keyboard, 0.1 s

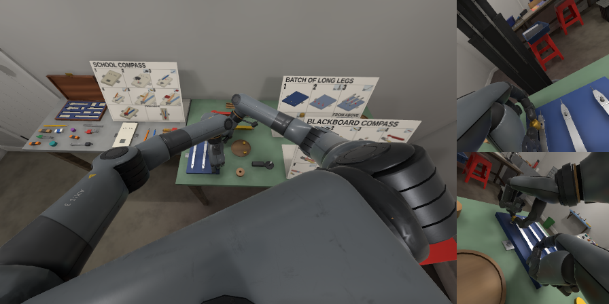R -22 676 434, -13 99 -8, -85 -15 -51, 0, tips 35 77 94, 30 110 120, 6 40 65, -13 37 60. L -63 673 293, -1 100 0, -21 0 98, 2, tips 16 -33 107, 25 -58 109, 6 -44 65, -13 -42 58. Base. Head -24 61. Camera 696, 0 88 48, 100 0 0

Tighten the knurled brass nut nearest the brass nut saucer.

L> w1 q8 x2
